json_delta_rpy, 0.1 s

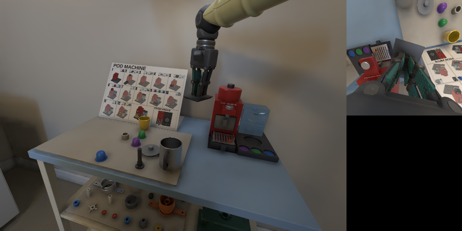R 873 -213 211, 1 1 -100, 52 85 1, 11. Camera 279 -238 341, 91 18 -38, 22 -97 7

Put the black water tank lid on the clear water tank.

{"arm": {"position": {"x": 5.0, "y": -16.6, "z": 16.0}, "rotation": {"roll": 0.2, "pitch": -0.1, "yaw": -3.6}, "grip": 0.00}}
